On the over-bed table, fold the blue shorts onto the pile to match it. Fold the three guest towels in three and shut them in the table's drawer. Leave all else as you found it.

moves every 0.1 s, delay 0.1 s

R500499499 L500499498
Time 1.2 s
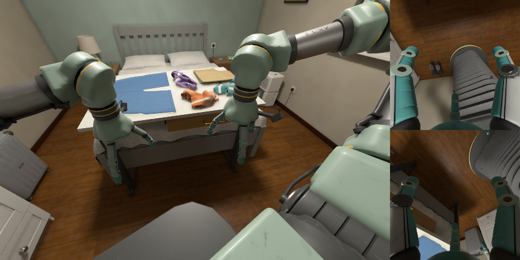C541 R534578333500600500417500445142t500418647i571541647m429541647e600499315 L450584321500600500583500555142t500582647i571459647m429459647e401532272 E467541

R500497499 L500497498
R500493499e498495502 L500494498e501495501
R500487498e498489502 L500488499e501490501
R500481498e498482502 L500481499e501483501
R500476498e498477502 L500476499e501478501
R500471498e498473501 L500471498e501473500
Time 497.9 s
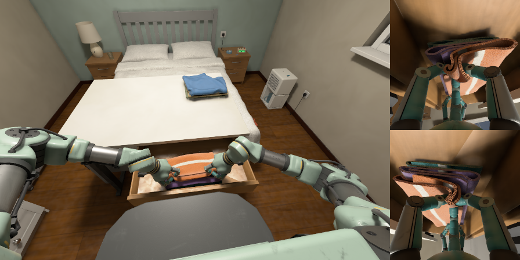C548 R523660329462592507468494406008t500482640i509503638m491503638e609604294 L477660324535592518441507581017t500520644i512493643m485494643e398569298 E492548

Rt500498503i499501503m502502503 Lt500501501i501500501m499497502
Rt500498502i500502502m501502502 Li501500501
Ri499501502m501502502 Lt500501501m499498501
Rt500500501i500501502m500501502 L500500500
R501499500t500499502i501501502m499501502 Li500500501m499499501
Rm498501501
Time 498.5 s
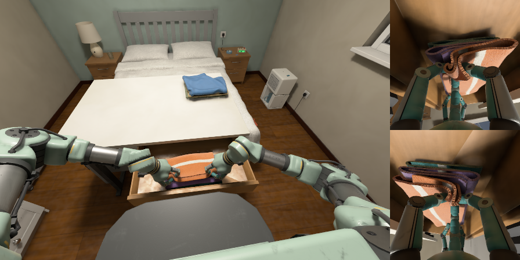C548 R523660329462592507468494406014t500479644i511506644m490506644e608604294 L476661324535592518441507581022t500521646i514491645m483491645e398569298 E492548

Rm499501501
Ri500501501
Ri501501501m499501501
R499496499 L500495499
R499490499 L500490499e501491503
R499481499 L500481499e499485503
R500473499500500501500t500499500 L500473498e498477504
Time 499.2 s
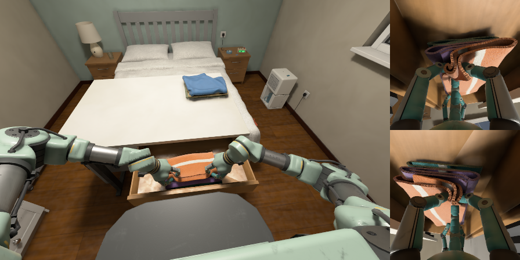C548 R523660329462592507467494406017t500479646i512507646m488507646e609603294 L477660324535592518441506581023t500521646i515491646m482490646e398569299 E492548

R500467499 L499466498
R499464499 L499464498
R499467499 L499467499
R499473499 L499473499
R500482499 L500481499
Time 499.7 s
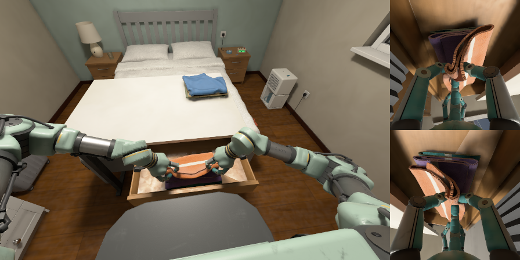C548 R523647329461592507467493406018t500477646i513508646m488507646e610598297 L476647324535592518441506581023t500521646i515491647m482490646e396559299 E492548

R500490499
hold
hold
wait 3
R499498499501500500500t500506498i493495496m507496496 L499498499501500500500t500494498i492505496m509504497
R499498500t500516493i481489488m518489488 Lt500484493i480512488m520511489
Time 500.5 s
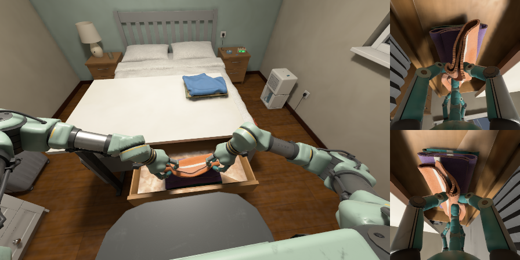C548 R523642329461592507468493406018t500477646i513508646m488507646e611596299 L476642324535592518441507581023t500521646i515491647m482490646e395556299 E492548

R499498500502501501500t500524487i472484478m528484478 L499498499502500500500t500475486i471517477m530517478
Rt500524486i472484476m528485476 Lt500476486i470518475m530516477
R500499500502500500500t500522487m528485477 L500499499502500500500
R500499500502500500500i473485477 Li471517477m527512479
R500499500502500500500 L500499498502499500500
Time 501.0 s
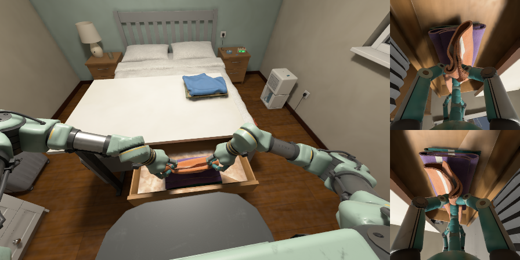C548 R523642330460591509467495406007t500484644i508504643m491503643e611596298 L476642324535592520441505581009t500514644i510494644m489497643e395556299 E492548

Lt500478487
R499498500501500500500
R499498499 L499499499
hold
hold
R500499499
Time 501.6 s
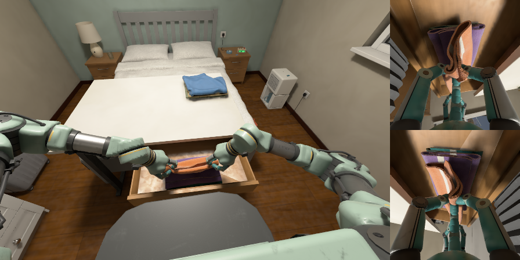C548 R523642330460591511467497406007t500484644i508504643m491503643e611596298 L476642324535591522441503580008t500514644i510494644m489497643e394557298 E492548

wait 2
R500495502501500500500 L500494502501500500500
R500490506502500500500 L499490506502500500500
R499483513503500500500 L498484511503500500500e501485502
R499480518504500500500 L498481515503501500500
R498480522504499501500 L497480519504501501500
R499484523504499501500 L498483521504500501500
